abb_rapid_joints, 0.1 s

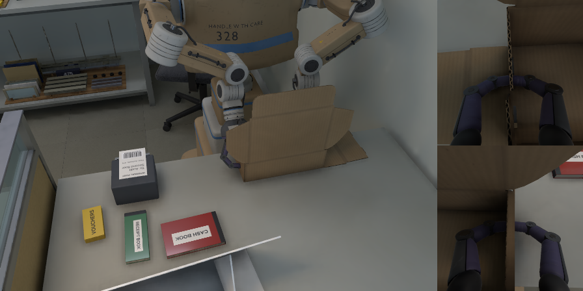R joints 100 5 -118 103 -68 -41 -80, 494 -115 26, 66 -1 -75, -1 -100 0, 4, tips 0 -11 129, 0 10 129. L joints 102 8 -123 109 -63 -38 -81, 466 133 4, 60 -1 -80, -1 -100 0, 0, tips 0 9 129, 0 -5 130. Torso joints 383. Base. Camera 1243 -341 832, -72 15 -67, 22 97 -2
T_ROB_R: MoveAbsJ [100.4,5.0,-118.3,103.2,-68.2,-40.8,-80.2], vmax, fine, tool0;
T_ROB_R: g_MoveTo 4.2;
T_ROB_R: Set_thumb [0.0,-11.0,128.6];
T_ROB_R: Set_index [0.0,9.9,129.5];
T_ROB_L: MoveAbsJ [101.8,7.7,-123.0,108.9,-62.8,-38.5,-80.7], vmax, fine, tool0;
T_ROB_L: g_MoveTo 0.0;
T_ROB_L: Set_thumb [0.0,9.1,129.3];
T_ROB_L: Set_index [0.0,-5.2,130.4];
Set_torso [383.4];
Set_base [0.0,0.0,0.0];

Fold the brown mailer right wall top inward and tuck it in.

T_ROB_R: MoveAbsJ [98.9,5.0,-119.2,101.9,-66.3,-41.5,-81.8], vmax, fine, tool0;
T_ROB_R: g_MoveTo 0.0;
T_ROB_R: Set_thumb [0.0,5.5,118.1];
T_ROB_R: Set_index [0.0,-16.5,108.0];
T_ROB_L: MoveAbsJ [101.2,7.6,-123.5,108.7,-62.2,-39.4,-81.1], vmax, fine, tool0;
T_ROB_L: Set_thumb [0.0,-8.0,117.2];
T_ROB_L: Set_index [0.0,21.8,106.4];
Set_torso [382.6];
Set_base [0.1,0.1,0.0];
